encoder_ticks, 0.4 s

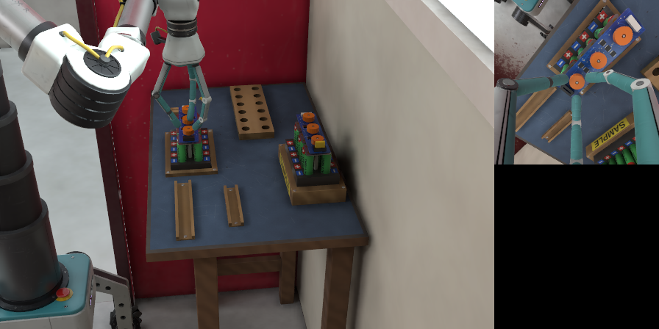R joints 52 37 -76 124 60 -98 70, 432 -78 112, 0 0 -100, 98 20 0, 31, tips 0 -20 199, 20 10 200, -20 11 199. Torso joints 455. Camera 410 -1320 804, 10 83 -55, 99 -12 -1
2643,2472,1187,3464,2730,932,2841,31,0,-20,199,20,10,200,-20,11,199,455

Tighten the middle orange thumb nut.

2709,2438,1129,3452,2761,952,2429,32,0,-22,199,20,11,200,-20,11,199,455
